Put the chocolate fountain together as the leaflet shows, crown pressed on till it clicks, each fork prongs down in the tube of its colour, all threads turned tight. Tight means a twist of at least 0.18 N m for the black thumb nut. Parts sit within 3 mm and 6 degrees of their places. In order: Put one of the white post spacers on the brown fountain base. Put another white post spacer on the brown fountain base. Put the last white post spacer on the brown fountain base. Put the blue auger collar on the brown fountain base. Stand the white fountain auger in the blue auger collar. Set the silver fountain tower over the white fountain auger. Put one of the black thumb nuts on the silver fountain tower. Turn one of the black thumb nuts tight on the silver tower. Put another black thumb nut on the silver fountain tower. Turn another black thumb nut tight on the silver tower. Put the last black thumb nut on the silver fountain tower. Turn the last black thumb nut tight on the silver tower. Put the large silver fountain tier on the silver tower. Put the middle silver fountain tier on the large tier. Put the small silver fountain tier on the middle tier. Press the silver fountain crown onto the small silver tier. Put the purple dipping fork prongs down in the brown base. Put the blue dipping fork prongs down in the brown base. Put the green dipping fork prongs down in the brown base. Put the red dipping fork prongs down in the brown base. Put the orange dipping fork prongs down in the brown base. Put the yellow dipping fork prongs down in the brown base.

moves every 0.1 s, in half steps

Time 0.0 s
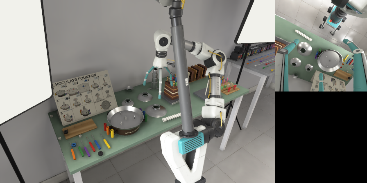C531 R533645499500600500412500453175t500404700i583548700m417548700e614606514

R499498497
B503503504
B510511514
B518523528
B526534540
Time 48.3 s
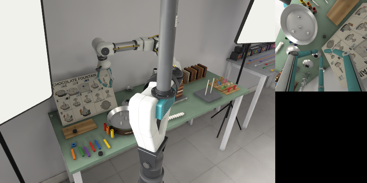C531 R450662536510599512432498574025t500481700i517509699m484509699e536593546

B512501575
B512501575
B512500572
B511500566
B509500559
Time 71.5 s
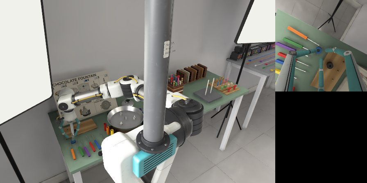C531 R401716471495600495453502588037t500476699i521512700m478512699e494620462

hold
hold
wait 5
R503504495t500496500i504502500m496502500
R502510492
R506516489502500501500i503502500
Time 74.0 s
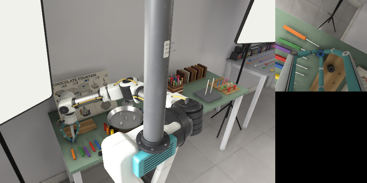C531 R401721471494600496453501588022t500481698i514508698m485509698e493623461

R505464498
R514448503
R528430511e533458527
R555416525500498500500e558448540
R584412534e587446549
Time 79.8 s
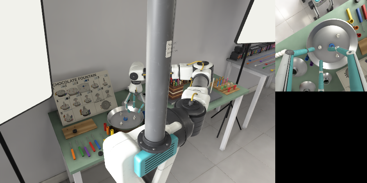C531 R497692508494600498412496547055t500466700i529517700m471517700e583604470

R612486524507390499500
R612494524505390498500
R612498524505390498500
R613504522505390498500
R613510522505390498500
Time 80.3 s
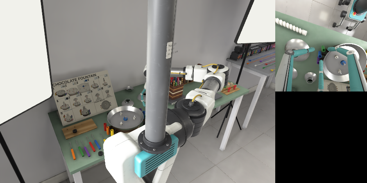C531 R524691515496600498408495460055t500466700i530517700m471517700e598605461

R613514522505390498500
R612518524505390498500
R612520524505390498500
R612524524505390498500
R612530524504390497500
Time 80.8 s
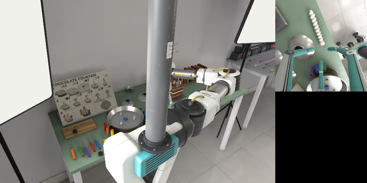C531 R548696520498600499466498406055t500466700i529517700m471517700e609607453

R612536524504388497500
R606544523504394497500
R597550518504404497500
R577550514503424499500
R550544509503450499500
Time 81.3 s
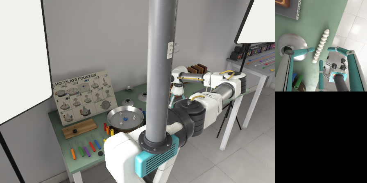C531 R569706525499600499535499406055t500466700i530517700m471517700e614608448

R526530503501474498500
hold
hold
R499498497
R499498497502500501500
hold
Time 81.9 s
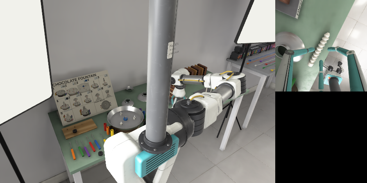C531 R571710526500600499542500409055t500466700i530517700m471517700e614609448

hold
hold
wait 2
R501508498e493498510
R501520498501498498500e488500514
R500532500e486500517
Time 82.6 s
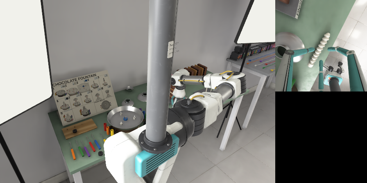C531 R571711526500600500542500409055t500466700i530517700m471517700e613608449

R501540498
R501538498
R501534498t500503500i497498500m502499500
R500522496t500509500i493496500m507496500
R499512497t500512500i489494500m510494500
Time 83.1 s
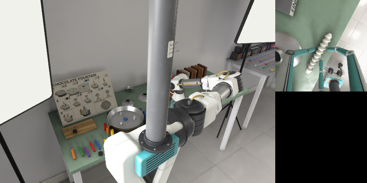C531 R572719526500600500543500410049t500470700i527515700m473515700e611609451

Rt500511500i490494500m510494500
Rt500505498i494496498m506497498
Rt500510496i489493496m511493496
Rt500516494i483488493m516489493
Ri483489493m516489493
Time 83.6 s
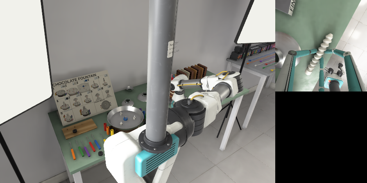C531 R572720526500600500543500410027t500477699i514512698m485511698e611609451

Rt500518495i486488494m515488494
Ri490488496m510489497
Ri493488497m508489497
Rm506488497
hold
Ri493487496m506487496
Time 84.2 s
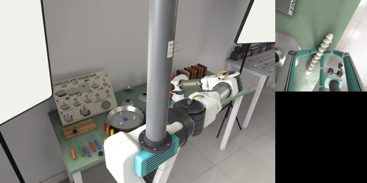C531 R572720526500600500543500410022t500477699i510511697m490511697e611609451

hold
Ri494486496m506487496
hold
Ri495485496m505486496
hold
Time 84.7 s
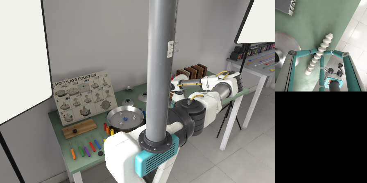C531 R572720526500600500543500410022t500476699i510510697m490510697e611609451

R498490495
R498482495
R499472497i496486496m504487497
R497464496
R486450488
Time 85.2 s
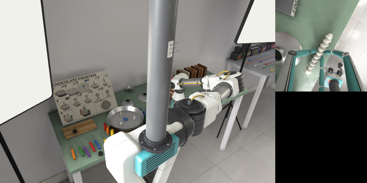C531 R572718526500600500543500410022t500476699i510509697m489509697e612609450

R469434477i497486497m503486497
R440420460
R416414445
R396414432
R385414426i498486497m502487497
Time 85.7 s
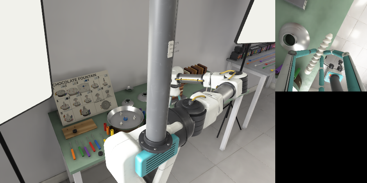C531 R558701518500600501543501410022t500476699i510509697m489509697e615607447

R380418424
R378422423
R376424422
R376426419e460484540
R376428419t500521494i499486498m501486498e451482544
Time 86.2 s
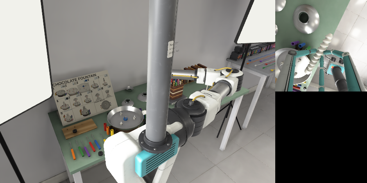C531 R532685502500600501542501409022t500476699i511509697m489509697e609605453

R376428419e443476551
R376432419
R374432418
R374434418
R372434417e402464551
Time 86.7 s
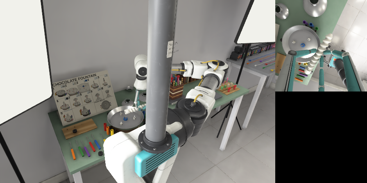C531 R505671485500600501543501410023t500476699i511509697m489509697e594600464

R374434418e397458547
R375436421e391454541
R389442428
R406452438
R432464454
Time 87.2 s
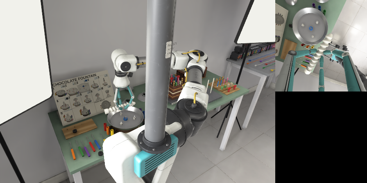C531 R480658470501600501543500409023t500476699i511509697m489509697e570591473

R454476468
R476486480
hold
hold
hold
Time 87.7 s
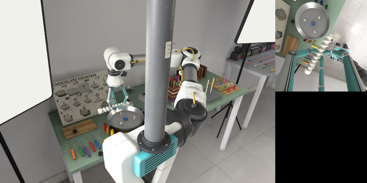C531 R474655466500600500542500409023t500476699i511509697m489509697e564589474

B500499499
B501492495
B501479487
B502465477
B503453470
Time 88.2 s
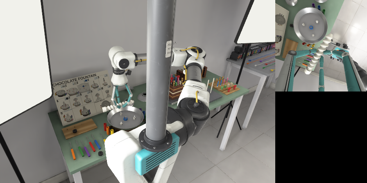C531 R482655471501600501539500408023t500476699i511509697m489509697e576589477

B503446466
B502445465
B502449466
B502458471
B502470478
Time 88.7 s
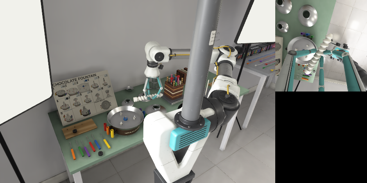C531 R525656493499600500527500404023t500476699i511509697m489509697e614589485

B501483487
B502494495
B509497496
B520491492
B531483487
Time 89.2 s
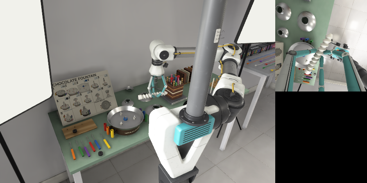C531 R529655496501600501525501403023t500476699i511509697m489509697e619588489

B541476483
B548472479
R512500504 B553470476
B556471475
B556472476
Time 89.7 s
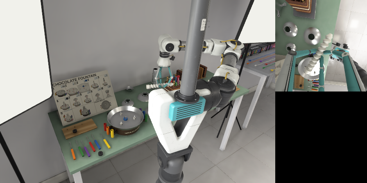C531 R544656529500600500516500401023t500476699i511509697m489509697e633589511

B554473477
B549475478
B543478481
B534482485
B525487489
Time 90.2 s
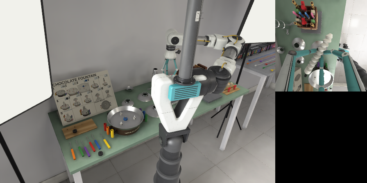C531 R556656555500600500509500400023t500476699i511509697m489509697e644589533

B514493494
hold
hold
hold
hold
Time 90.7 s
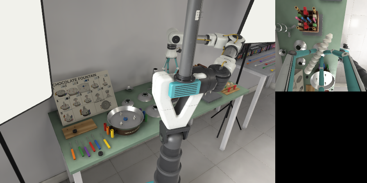C531 R558655560500600500507500400023t500476699i511509697m489509697e645588536

hold
hold
hold
hold
hold
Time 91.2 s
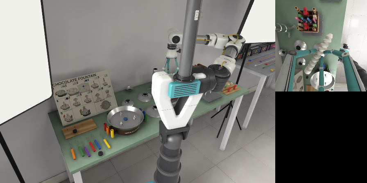C531 R558655561500600500507500400023t500476699i511509697m489509697e646589536

hold
R491498491500512500500
R483500486499526502500
R468502476496546503500
R457506470496564503500
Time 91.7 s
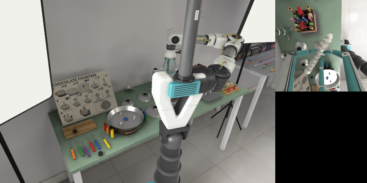C531 R555656558499600499489499401023t500476699i511509697m489509697e645588537

R449506463494576503500
R447508460491580504500e475492512
R443508458486580504500e475490512
R443508458485580506500
R441510457481580506500
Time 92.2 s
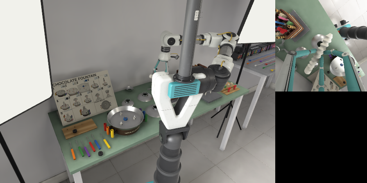C531 R543658550494600493436491424023t500476699i511509697m489509697e638587540

R441510457479578505500
R440512456475578505500
R435512456472576505500e481506510
R433512455468574505500e484508509
R434514453463572505500e486512509
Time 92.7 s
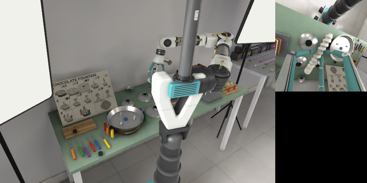C531 R529661540483596479406477473023t500476699i511509697m489509697e632587543

R433516452458570507500
R431518451453566507500
R427520449446562507500
R426520448442556507500
R424524447438550510500
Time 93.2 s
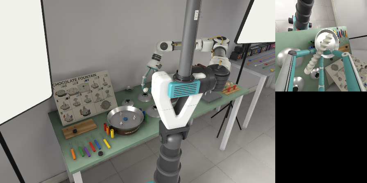C531 R513665528464583457408474528023t500475699i511509697m488509697e629595545

R424524447434544512500e493570508
R424528447431536515500
R422532446427530517500
R422536446426524524500
R420538446426518528500
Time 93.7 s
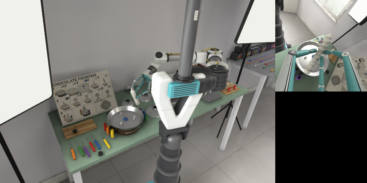C531 R495669515443547433421488560023t500475699i511509697m488509697e625615547

R425542446428512532500
R430544449435506533500
R445540459449504527500
R463532471466504520500
R481518485483502511500
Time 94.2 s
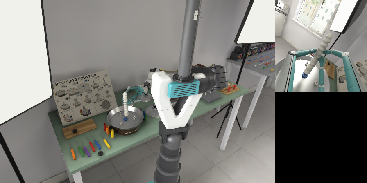C531 R482675506434505425425499566022t500475699i511509697m488509697e615646541

hold
R497502496
hold
hold
hold
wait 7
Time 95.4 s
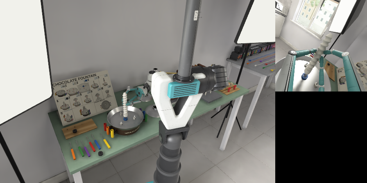C531 R481676506434503425425499566022t500475699i511509697m488509697e615649540

R498504499500498500500e497512494
R499512502e495522488
R499518502e494528485
R497520501e495528484
R499518497e497526485
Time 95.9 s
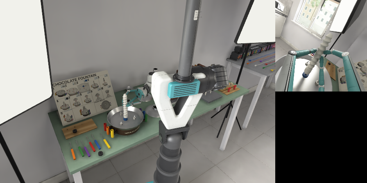C531 R481679506435503424424499565022t500475699i511509697m488509697e614653538

R498514499502500501500e498524487
hold
hold
R499500497500500500500
hold
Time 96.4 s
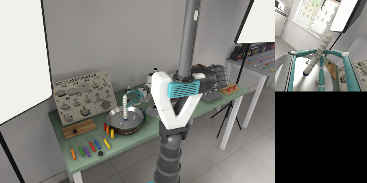C531 R482681506435503424424498565023t500475699i511509697m488509697e613656536

hold
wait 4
R497502496
R499506497t500516495i498493498m503492498e499514490
R499508497t500506498i500497499m501497499e499516488
R498506499t500499500i501500500m499500500
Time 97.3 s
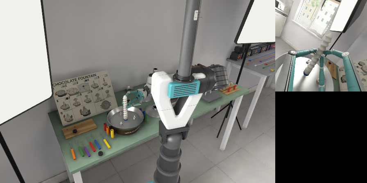C531 R482682506435503424424498565023t500475699i510510697m489509697e613658535

Rt500498500m498500500
Rt500498500i502500500m497500500
Rt500499500i503501500m497501500
Rt500495500i508504501m493503501
Rt500492500i513506501m488506501
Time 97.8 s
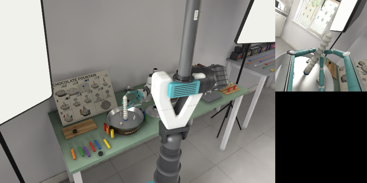C531 R481682507435503424424498565032t500471699i515511697m485511698e613658534

Rt500494500i512505502m488505502
Rt500499500i508503501
Rt500503500i504501501
hold
Rt500501500m499500500
R504498502i501500500
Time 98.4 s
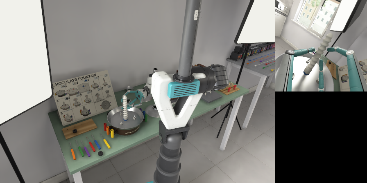C531 R481682507435503424424498565051t500468699i527516699m473516699e613658534

R510498510
R519498519
R522498526e513510489
R529490539504500497500t500503499i496498499m504498499e517504493
R537476558510500494500t500507499i491494498m509495498
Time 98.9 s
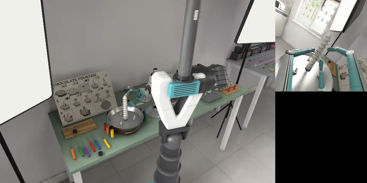C531 R485682511435504424424498565050t500468699i527516699m473515699e615659533

R547456585518500487500t500501500i500499500m500501500
R555440609528500481500t500498501i503502501m497502501
R559430627537498474500
R561428635540498472500e514384551
R561430640542498468500e502382547
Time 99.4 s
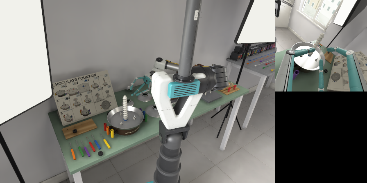C531 R497672535438528427423496564049t500469700i527516699m474515699e621642541

R562434643542498468500m499500500e492386541
R562440643545498467500
R560448642546496466500
R559454643546496466500
R560460646549496465500
